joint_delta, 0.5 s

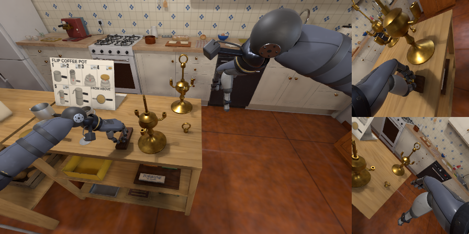R joints 105 53 -75 120 -103 94 -115, 489 -190 313, 0 0 -100, 100 0 0, 96, tips 15 -12 123, 21 106 124, 4 106 125, -13 107 122, -28 104 102. L joints 54 51 -56 93 84 -61 -27, 563 211 45, 0 0 -100, -52 85 0, 8, tips 15 -34 124, 24 -57 126, 6 -58 125, -10 -41 57, -21 -40 52. Torso joints 682. Base. Camera 134 -8 560, 74 -8 -67, -10 -99 0

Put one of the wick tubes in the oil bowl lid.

R500500500500500500500500t500500500 L593487521547455417685492t502487496i498507498m500507497r499499499l500500500 B500500500
